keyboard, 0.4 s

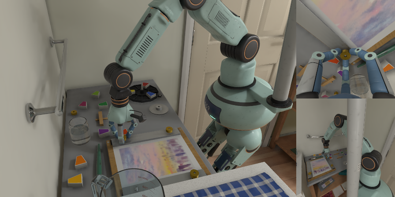R -96 562 657, 0 100 0, -86 0 -51, 24, tips 0 -21 147, 17 10 147, -17 10 147. Base. Camera 1425, 0 51 86, 100 0 0

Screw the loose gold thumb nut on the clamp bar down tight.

> e37 x3 thumb 0 34 -20 index -35 -19 -32 middle 35 -20 -32
